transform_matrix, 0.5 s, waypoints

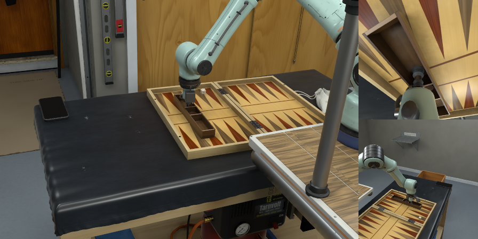R 709 265 8, 0 0 -100, -24 -97 0, 40. Camera -505 781 670, 82 -33 -46, -36 -93 3
matrix: 0.971 -0.240 -0.004 0.709 -0.240 -0.971 0.001 0.265 -0.004 0.000 -1.000 0.008; gripper: 0.040

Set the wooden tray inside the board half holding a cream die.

matrix: 0.971 -0.241 -0.004 0.709 -0.241 -0.971 0.001 0.264 -0.004 0.000 -1.000 0.074
